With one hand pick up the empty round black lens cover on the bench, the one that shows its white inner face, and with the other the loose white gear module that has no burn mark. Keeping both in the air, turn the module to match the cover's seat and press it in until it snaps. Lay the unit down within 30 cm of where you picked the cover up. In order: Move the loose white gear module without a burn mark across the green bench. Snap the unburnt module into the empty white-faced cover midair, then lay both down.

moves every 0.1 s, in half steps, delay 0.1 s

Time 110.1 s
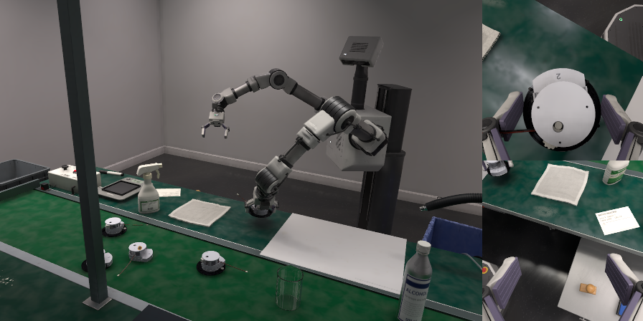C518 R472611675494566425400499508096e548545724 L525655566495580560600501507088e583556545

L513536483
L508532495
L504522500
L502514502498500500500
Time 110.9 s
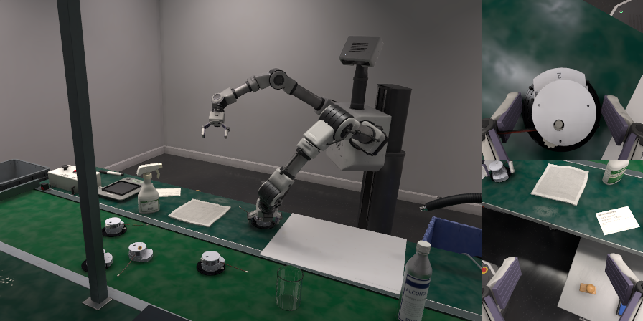C518 R472611675494566425400499508096e548545724 L527664564496580560600500507096e581561544

hold
hold
hold
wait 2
L500496502
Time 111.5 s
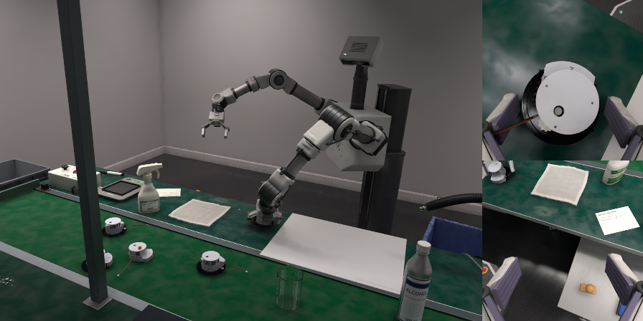C518 R472611675494566425400499508096e548545724 L527664564496580560600500507096e581561544

hold
hold
hold
L503496488
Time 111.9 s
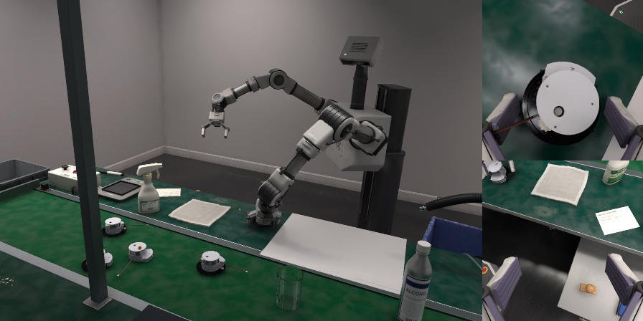C518 R472611675494566425400499508096e548545724 L526663564496580560600500507096e580561544

L504496472
L504496459
L506496455
L506496455
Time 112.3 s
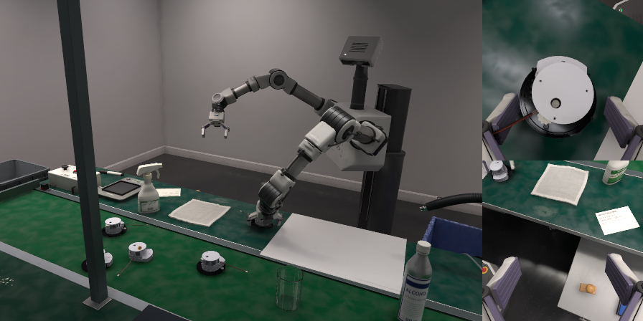C518 R472611675494566425400499508096e548545724 L527663557496580560600500507096e582563541

L504496457498500500500
L504496457
L506496457
L506496457
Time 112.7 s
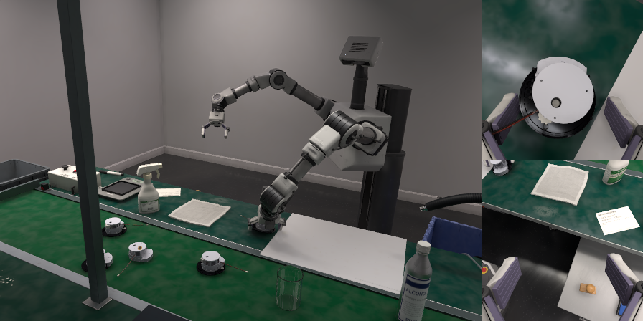C518 R472611675494566425400499508096e548545724 L527663548496580559600500507096e584566539

L504496457
L504498457
L504498459
L504496476
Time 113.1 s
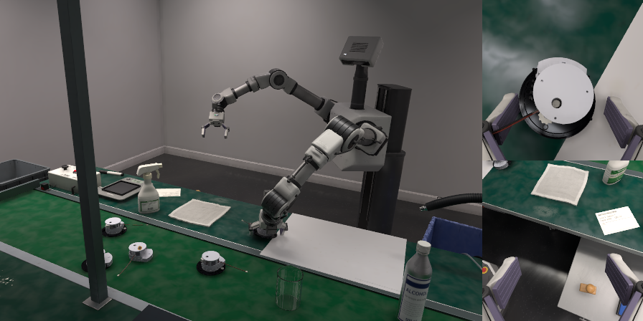C518 R472611675494566425400499508096e548545724 L528663539496580559600500507096e584570537

hold
hold
hold
hold
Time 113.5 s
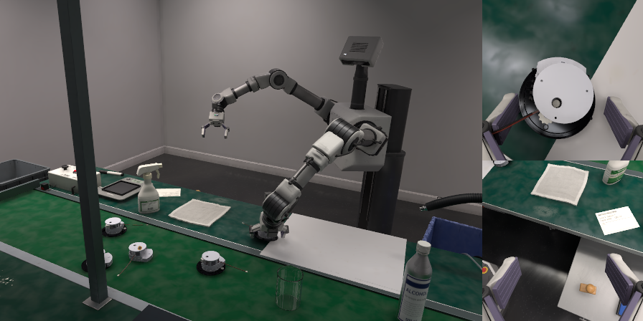C518 R472611675494566425400499508096e548545724 L528663536496580559600500507096e584570537

hold
L502500496488500499500
L503500492476500498500
L503500492470500499500
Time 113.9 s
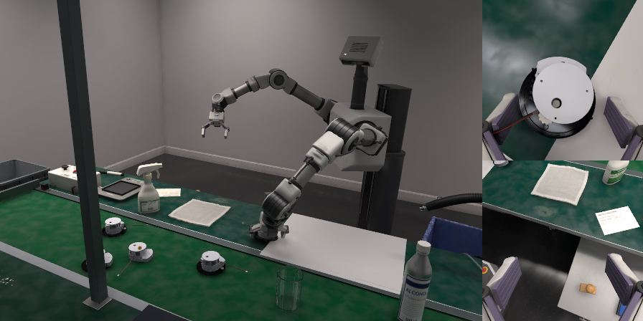C518 R472611675494566425400499508096e548545724 L528663535496583555600500507096e585568537

L503498492470500499500
L503498492472500498500
L501498492472500498500
L501498492472500498500
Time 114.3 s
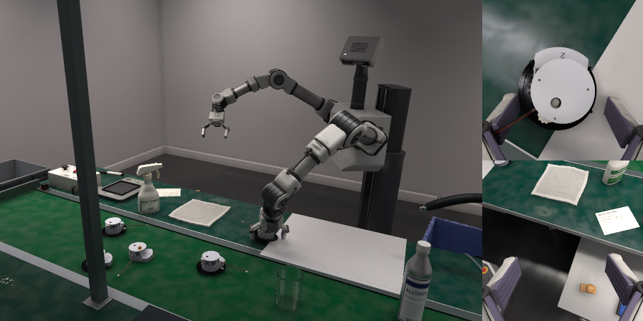C518 R472611675494566425400499508096e548545724 L529663533497593537600500507096e587562538

L503498490470500499500
L503498488470500499500
L505500484472500498500
L504500482472500496500
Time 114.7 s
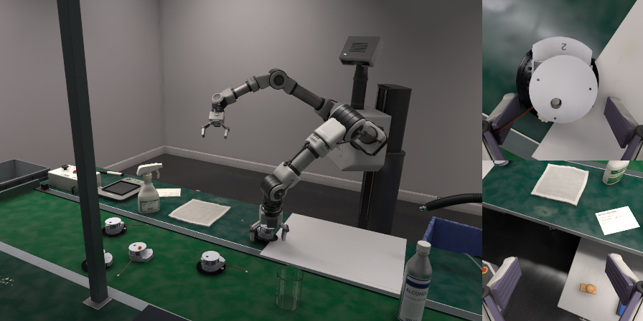C518 R472611675494566425400499508096e548545724 L529664531499599517600500507096e587558540

L502500482472500496500
L502498482472500498500
L504498482472500498500
L504496482472500498500
